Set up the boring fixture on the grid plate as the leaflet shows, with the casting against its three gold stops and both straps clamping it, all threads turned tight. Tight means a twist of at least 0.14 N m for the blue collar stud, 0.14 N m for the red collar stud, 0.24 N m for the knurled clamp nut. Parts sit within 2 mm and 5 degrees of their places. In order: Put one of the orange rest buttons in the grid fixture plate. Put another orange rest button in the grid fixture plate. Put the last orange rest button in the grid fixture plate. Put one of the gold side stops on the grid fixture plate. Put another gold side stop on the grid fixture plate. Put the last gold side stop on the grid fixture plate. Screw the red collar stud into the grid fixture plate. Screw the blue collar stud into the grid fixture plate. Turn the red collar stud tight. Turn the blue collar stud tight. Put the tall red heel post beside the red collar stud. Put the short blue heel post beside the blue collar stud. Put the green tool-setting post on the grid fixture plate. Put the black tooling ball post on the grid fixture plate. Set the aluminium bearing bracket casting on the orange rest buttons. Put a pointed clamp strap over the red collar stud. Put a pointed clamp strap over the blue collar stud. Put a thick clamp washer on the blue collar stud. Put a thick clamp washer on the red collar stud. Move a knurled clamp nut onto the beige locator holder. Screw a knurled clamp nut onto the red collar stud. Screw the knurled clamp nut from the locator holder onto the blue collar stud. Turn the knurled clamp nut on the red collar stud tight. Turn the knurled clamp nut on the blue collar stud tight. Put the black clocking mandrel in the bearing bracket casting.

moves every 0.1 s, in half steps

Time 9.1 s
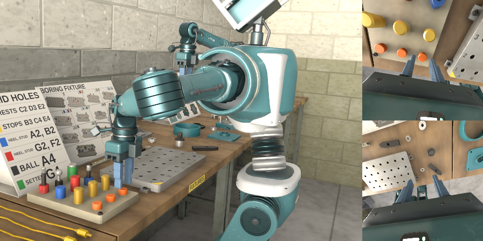C512 R510542626500600500545500589050e565508665 L465598488500600500545500589036e490526419

R587528602e631540514 L500524500
R579558591 L500526500
R566584580 L500522500500500500478
R546604555 L500512500
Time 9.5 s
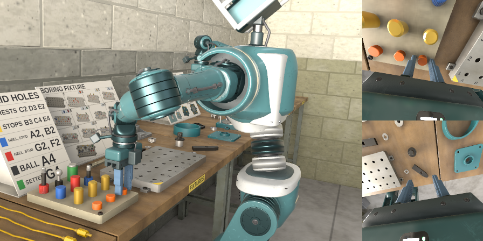C512 R525556643501600500545500589050e591517666 L465603488500600500545500589028e488526420

R529608533 L500502500
R514588516 L500486500
R505556507 L500468504
R502526502 L508450521
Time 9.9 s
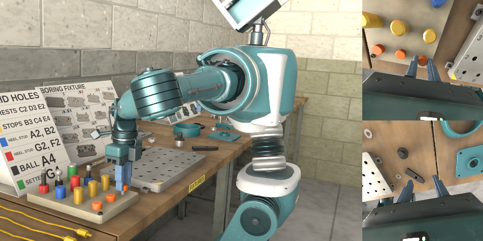C512 R528572646501600500544499590050e599522665 L465599489500600500545500589023e489526420

R500508500 L517442544
L529460580
L541484607e388470588
L547500622e374472619
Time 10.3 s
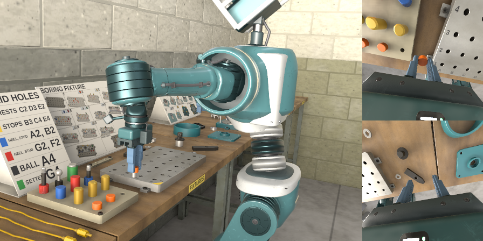C512 R528572646501600501545499589050e599522665 L472592506499600499545501589023e475522430

L549500622e386474636
L549500622e405486653
L549500624e422492658
L549500624e444498659
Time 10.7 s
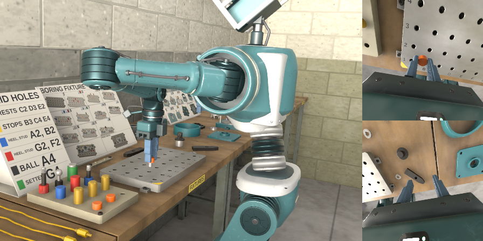C512 R528572646501600501545499589050e599522665 L480592528499600499545501589023e454518461

L549500624e464504659
L547500624e483508653
L547500624e498506647
L546502616e511506634
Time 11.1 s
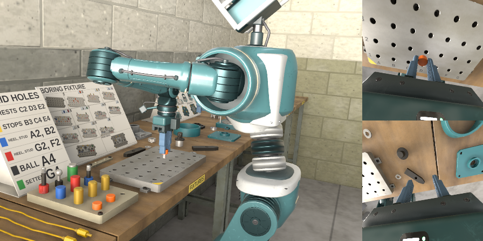C512 R528572646501600501545499589050e599523665 L492592557499600499545501589023e450519494

L539504603
L523516565
L509526527
L500520504
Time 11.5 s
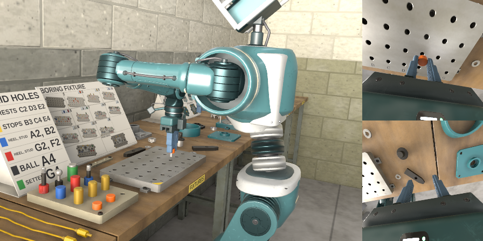C512 R528572646501600500545499590050e599522665 L496596568499600499545501589023e453522510

L498508500
hold
hold
hold
L498506500
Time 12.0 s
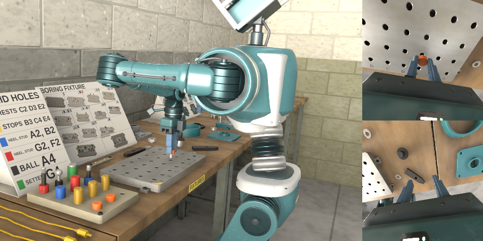C512 R528572646501600500545499589050e599522665 L496596568499600500545501589023e453523510

L498514500
L498524498
L498530500
L500524500
